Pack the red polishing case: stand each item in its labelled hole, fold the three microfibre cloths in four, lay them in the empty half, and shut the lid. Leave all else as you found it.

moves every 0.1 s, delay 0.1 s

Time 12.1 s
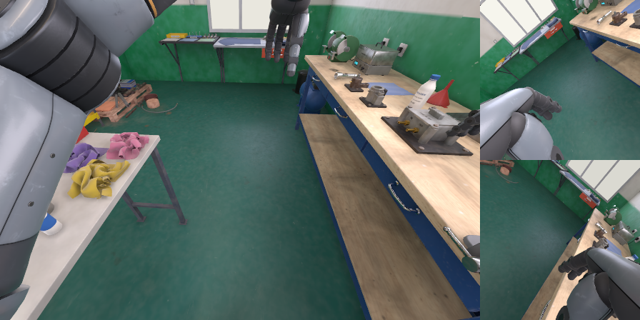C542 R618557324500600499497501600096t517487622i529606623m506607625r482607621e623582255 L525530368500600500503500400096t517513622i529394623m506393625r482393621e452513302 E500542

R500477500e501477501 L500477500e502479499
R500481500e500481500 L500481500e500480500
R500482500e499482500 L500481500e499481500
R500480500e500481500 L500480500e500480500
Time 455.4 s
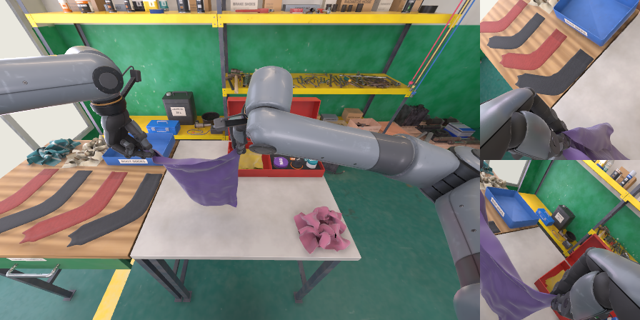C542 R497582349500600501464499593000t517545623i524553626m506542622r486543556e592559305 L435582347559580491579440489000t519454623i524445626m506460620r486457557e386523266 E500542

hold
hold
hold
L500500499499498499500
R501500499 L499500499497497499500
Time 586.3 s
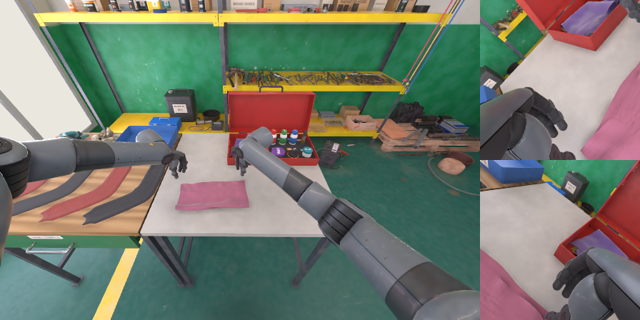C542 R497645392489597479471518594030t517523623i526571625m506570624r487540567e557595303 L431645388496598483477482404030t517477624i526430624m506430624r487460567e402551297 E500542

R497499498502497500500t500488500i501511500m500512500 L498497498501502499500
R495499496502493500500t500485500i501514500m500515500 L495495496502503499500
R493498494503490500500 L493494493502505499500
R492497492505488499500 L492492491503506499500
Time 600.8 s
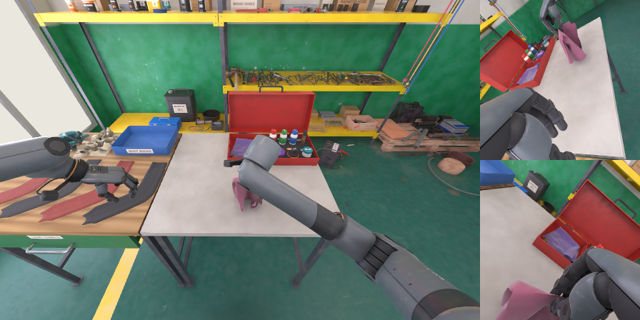C542 R507621362500600500496500600000t516540622i524555624m506554624r486543556e577607289 L402623340500600500417500444030t517477624i526430624m506430624r487460567e376537249 E500542

hold
hold
hold
hold
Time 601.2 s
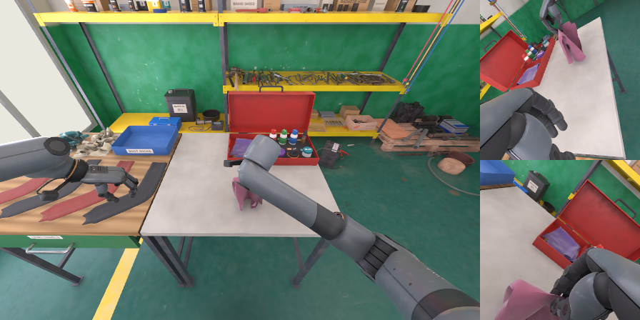C542 R507621362500600500496500600000t516540622i524555624m506554624r486543556e577607289 L402623340500600500417500444030t517477624i526430624m506430624r487460567e376537249 E500542

hold
hold
hold
hold
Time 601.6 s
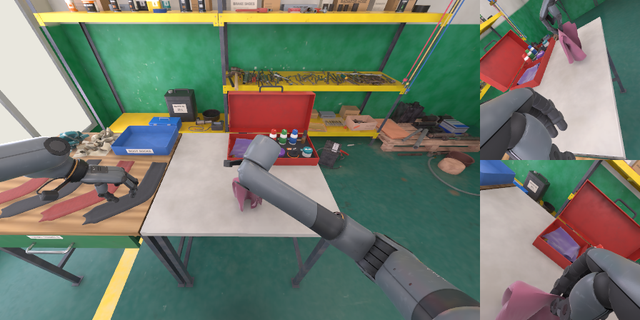C542 R507621362500600500496500600000t516540622i524555624m506554624r486543556e577607289 L402623340500600500417500444030t517477624i526430624m506430624r487460567e376537249 E500542

hold
hold
hold
B505500500
B516500500
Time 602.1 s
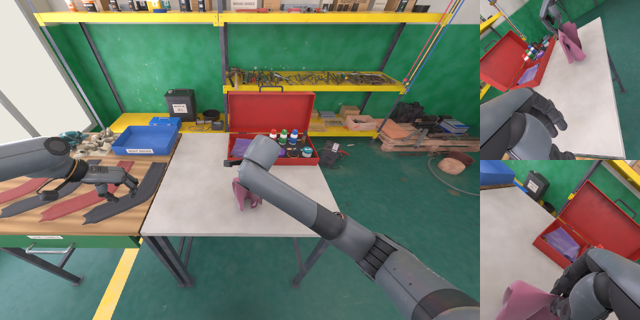C542 R507621362500600500496500600000t516540622i524555624m506554624r486543556e577607290 L402623340500600500417500444030t517477624i526430624m506430624r487460567e376537250 E500542

B530500500
B541500500
B550500500
B556500500
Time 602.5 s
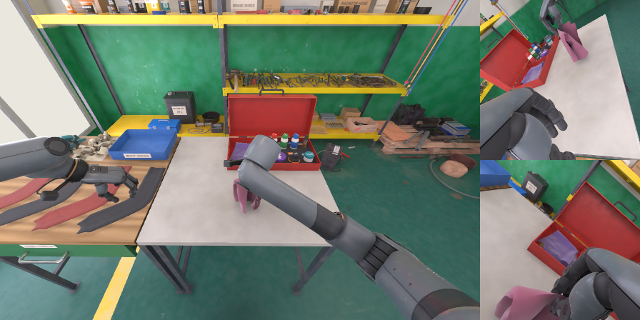C542 R507621362500600500496500600000t516540622i524555624m506554624r486543556e577607292 L402623341500600500417500444030t517477624i526430624m506430624r487460567e376537253 E500542

B560500500
B560500500
B555500500
B549500500
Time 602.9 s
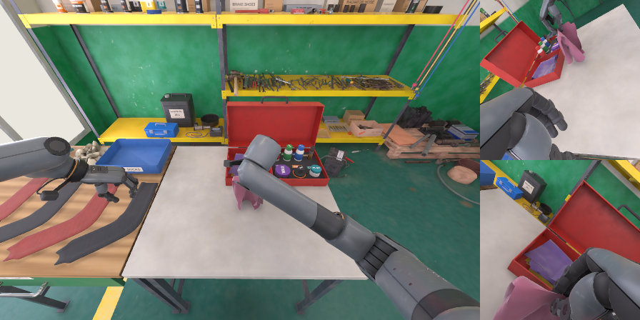C542 R507621362500600500496500600000t516540622i524555624m506554624r486543556e577606291 L402623340500600500417500444030t517477624i526430624m506430624r487460567e376537252 E500542

B540500500
B528500500
B515500500
hold
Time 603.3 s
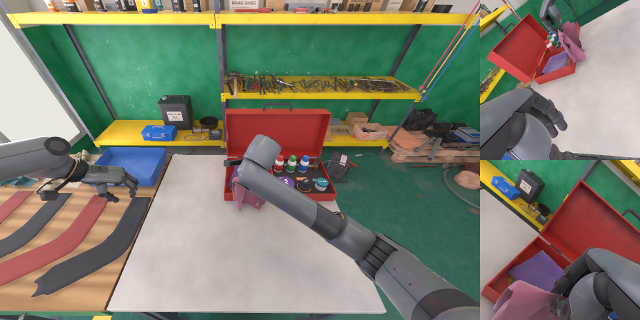C543 R507622362500600499496501600000t516540622i524555624m506554624r486543556e577606288 L402624340500600500417500444030t517477624i526430624m506430624r487460567e376537248 E500542

hold
hold
hold
hold
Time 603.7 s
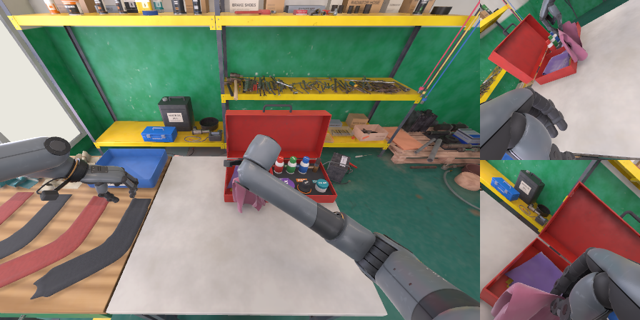C542 R507621362500600500496500600000t516540622i524555624m506554624r486543556e577607290 L402623341500600500417500444030t517477624i526430624m506430624r487460567e376537250 E500542

hold
hold
hold
hold
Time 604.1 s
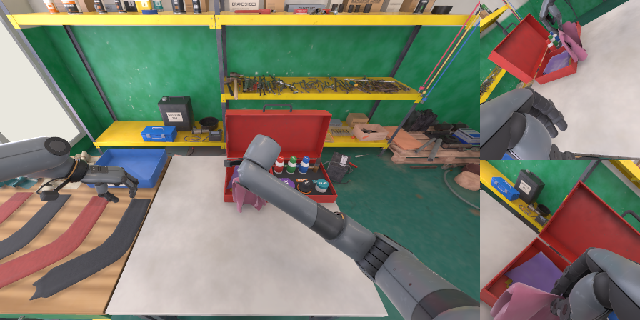C542 R507621362500600500496500600000t516540622i524555624m506554624r486543556e577607289 L402623340500600500417500444030t517477624i526430624m506430624r487460567e376537249 E500542

hold
hold
hold
hold
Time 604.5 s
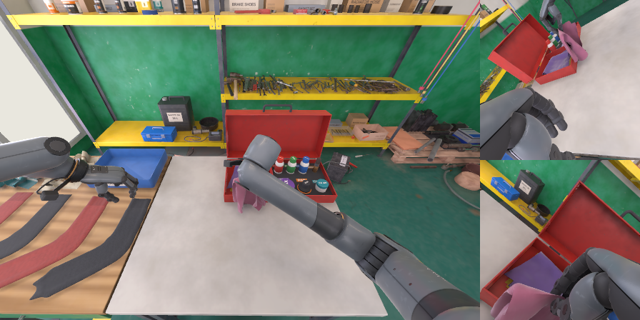C542 R507621362500600500496500600000t516540622i524555624m506554624r486543556e577607289 L402623340500600500417500444030t517477624i526430624m506430624r487460567e376537249 E500542

hold
hold
hold
hold
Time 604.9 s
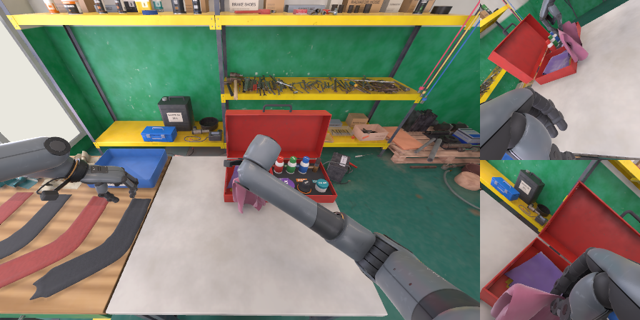C542 R507621362500600500496500600000t516540622i524555624m506554624r486543556e577607289 L402623340500600500417500444030t517477624i526430624m506430624r487460567e376537249 E500542

R500501501
R500502503
R500504506500499500500
R500507510
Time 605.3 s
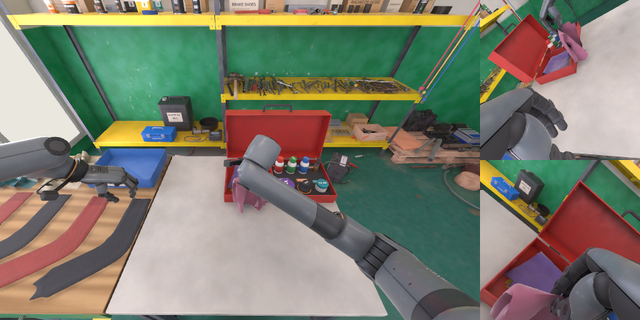C542 R507622364500600500496500600000t516540622i524555624m506554624r486543556e577606289 L402623340500600500417500444030t517477624i526430624m506430624r487460567e376537249 E500542

R500508512500499500500
R500509513
R500510513500499500500
R500510513501498501500
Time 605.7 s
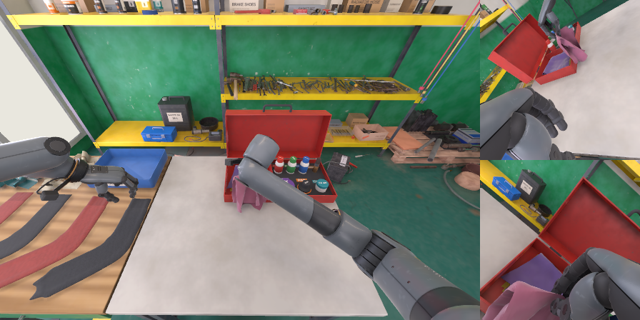C542 R506626369501600500494501600000t516540622i524555624m506554624r486543556e575606291 L402623340500600500417500444030t517477624i526430624m506430624r487460567e376537249 E500542

R499509513
R500510513500499500500
R500511513
R500511513499499500500
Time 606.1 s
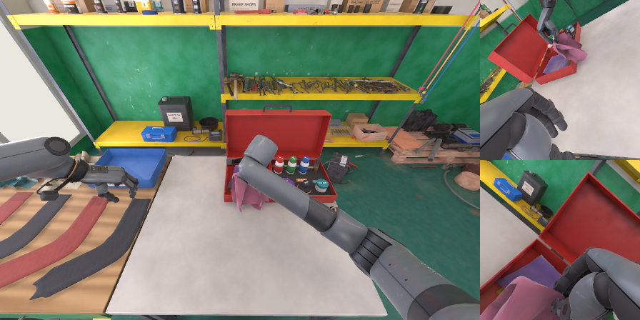C542 R506630375500600500492500600000t516540622i524555624m506554624r486543556e574605292 L402623340500600500417500444030t517477624i526430624m506430624r487460567e376537249 E500542

R500511512
R500511512
R500512511499500500500
R501512511
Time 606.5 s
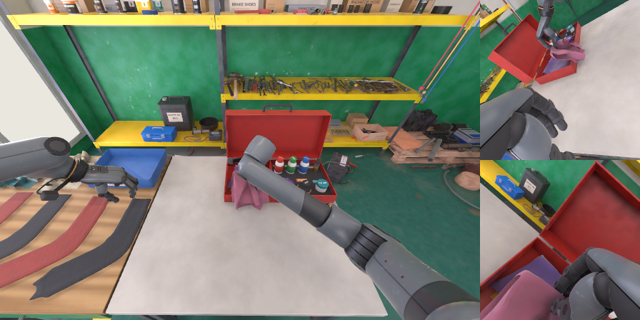C542 R506636380500600498492502600000t516540622i524555624m506554624r486543556e571604294 L402623340500600500417500444030t517477624i526430624m506430624r487460567e376537249 E500542

R500511510
R500509508500500500500
R500506506
R501504504
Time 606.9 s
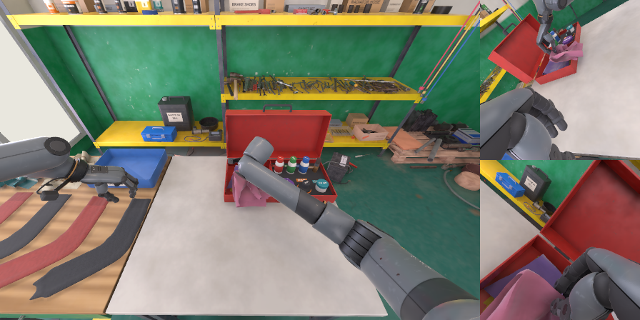C542 R506640384501600497491503600000t516540622i524555624m506554624r486543556e569603295 L402623340500600500417500444030t517477624i526430624m506430624r487460567e376537249 E500542

hold
hold
R500500500
hold
R500500500499500500500
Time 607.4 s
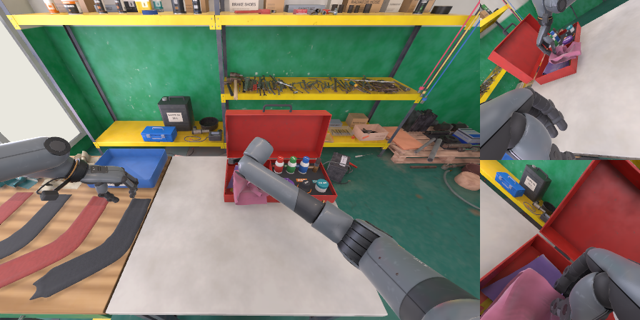C542 R506641385501600497491503600000t516540622i524555624m506554624r486543556e568603295 L402623340500600500417500444030t517477624i526430624m506430624r487460567e376537249 E500542

hold
hold
hold
R500499500499499500500
R500499500498497500500
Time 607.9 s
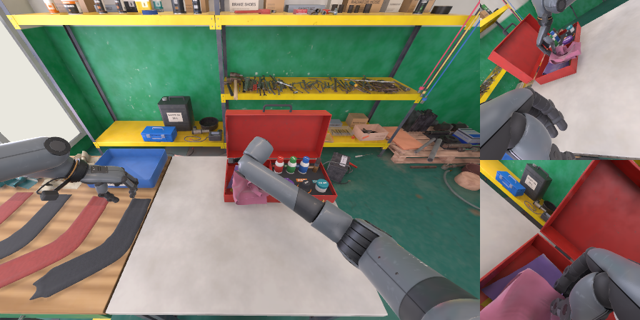C542 R506641385501600496491504600000t516540622i524555624m506554624r486543556e568603295 L402623340500600500417500444030t517477624i526430624m506430624r487460567e376537249 E500542

R500500501496494499500
R500500503494492498500
R499499503493490498500
R499499503492489498500
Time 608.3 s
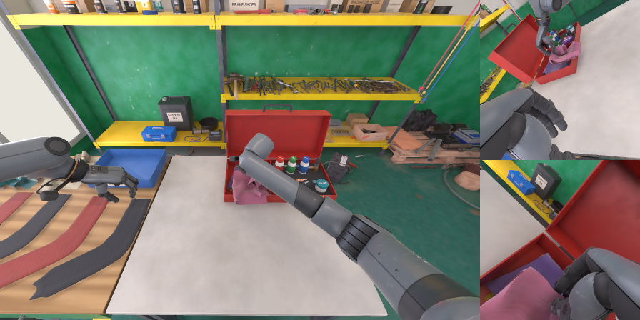C542 R506641385504599489482511598000t516540622i524555624m506554624r486543556e567599298 L402623340500600500417500444030t517477624i526430624m506430624r487460567e376537249 E500542

R499500503491488498500
R499500503491488498500
R499499503491488497500
R499499503492488497500
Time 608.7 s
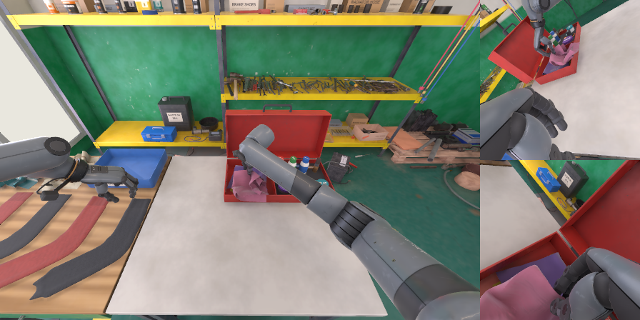C542 R506641386511597477465525590000t517540622i524555624m506554624r486543556e562593304 L402623340500600500417500444030t517477624i526430624m506430624r487460567e376537249 E500542

R499500502493489498500
R499500502494491498500
R500499502495494499500
R499499501497496499500m500484491
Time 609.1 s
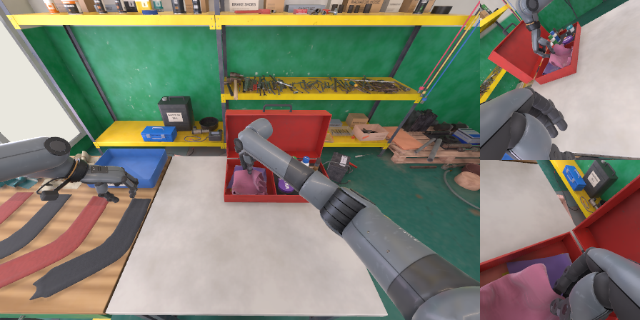C542 R505641387519593469452536580000t517540622i524555624m506553624r486543556e556587307 L402623340500600500417500444030t517477624i526430624m506430624r487460567e376537249 E500542

R500500500
hold
hold
hold
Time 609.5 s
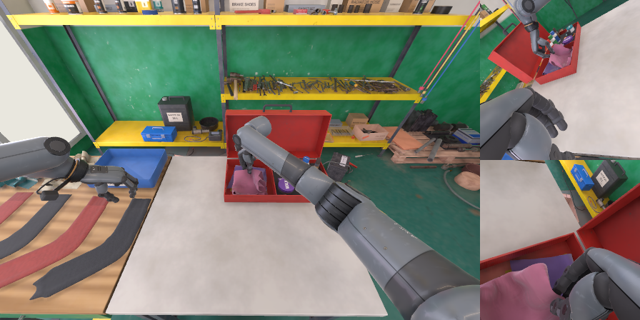C542 R505641387520593468451537579000t517540622i524555624m506553624r486543556e555586307 L402623340500600500417500444030t517477624i526430624m506430624r487460567e376537249 E500542

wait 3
R500500501
R501501502501500501500
R500502504502500501500
R501503507502501501500
